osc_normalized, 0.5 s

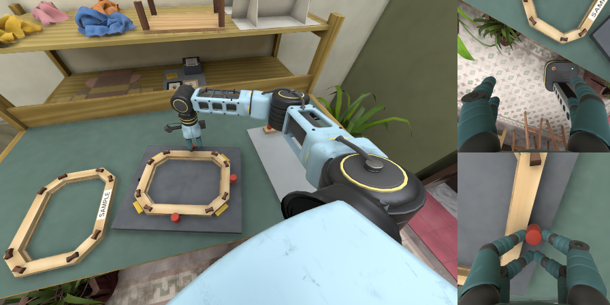R 541 -212 918, 2 0 -100, 91 -41 2, 17, tips 19 -17 130, 19 17 130, -19 5 127, -19 -6 127. L 331 383 1103, 0 0 -100, 0 -100 0, 112, tips 19 66 131, 19 -66 131, -19 -66 131, -19 66 131. Base. Head -39 52. Camera 108 -45 1429, 49 -39 -78, -62 -78 0

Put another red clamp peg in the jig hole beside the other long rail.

[0.004, 0.003, 0.062, 0.000, 0.000, 0.000, 0.57, 0.001, -0.161, 0.060, 0.000, 0.234, 0.114, 0.000, 0.152, 0.084, 0.000, -0.154, 0.084, 0.007, 0.000, -0.002, 0.000, 0.000, 0.000, -1.00, 0.000, 0.000, 0.000, 0.000, 0.000, 0.000, 0.000, 0.000, 0.000, 0.000, 0.000, 0.000, 0.000, 0.000, 0.000, 0.000, 0.000]
